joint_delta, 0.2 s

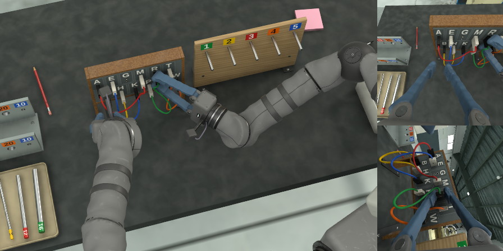R joints 83 3 -116 84 -1 -79 -123, 696 151 177, 92 38 9, -7 -7 100, 21. L joints 121 57 -129 102 -111 46 -169, 664 320 190, 62 -17 -77, -42 -90 -14, 24. Camera -50 572 1585, 38 -26 -89, -56 -83 0

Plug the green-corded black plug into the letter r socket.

R498498501498500499500480
